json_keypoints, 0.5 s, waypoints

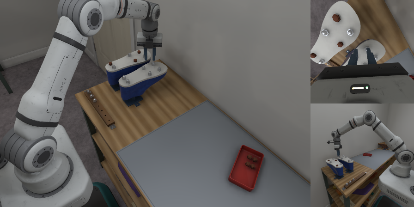R 649 258 180, 0 0 -100, 79 -61 0, 26. Base. Camera 148 -484 810, 40 55 -73, 82 -57 2
{"arm": {"points": [649.0, 258.6, 299.9, 630.7, 272.5, 179.8, 667.4, 244.1, 179.9]}, "base": [0.0, 0.0, 0.000]}

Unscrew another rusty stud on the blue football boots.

{"arm": {"points": [603.4, 318.6, 298.6, 583.6, 329.7, 178.5, 623.9, 306.7, 178.8]}, "base": [0.2, 0.0, 0.000]}
